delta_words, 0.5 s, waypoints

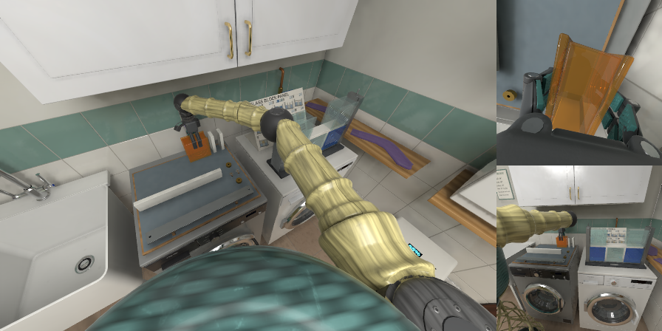R -304 616 738, 0 100 0, -50 0 87, 80. Base. Head -8 48. Camera 1589, 0 75 67, 100 0 0

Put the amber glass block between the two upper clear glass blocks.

R right 7 up 29 near 12 tipaway 0 close 10 B500500500 E500500
